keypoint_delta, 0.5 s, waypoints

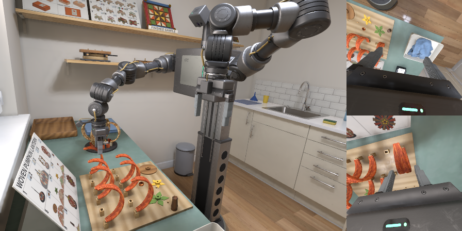R -338 434 896, -2 100 -1, -52 0 86, 53. L 130 156 605, 0 100 0, 59 0 -80, 110. Base. Camera 598, 2 25 97, 100 -7 0

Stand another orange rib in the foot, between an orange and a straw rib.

R500512501478499533519499464 L500500500501500500501500500 B500500500
